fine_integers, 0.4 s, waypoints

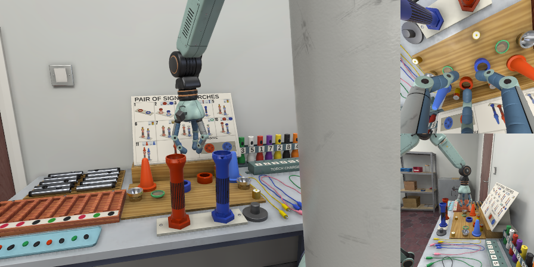R 524 7 164, 0 -5 -100, 94 35 -2, 35, tips 0 -25 146, 22 12 146, -22 13 146. Base. Camera -134 303 351, 88 -43 -19, -45 -89 -3
52415,737,16383,17801,25543,-713,3459,0,-2516,14620,2220,1245,14632,-2179,1280,14648,0,0,0

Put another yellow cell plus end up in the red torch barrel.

58228,956,13340,5889,30448,-519,3440,0,-2469,14618,2233,1243,14627,-2186,1290,14643,12,2,3
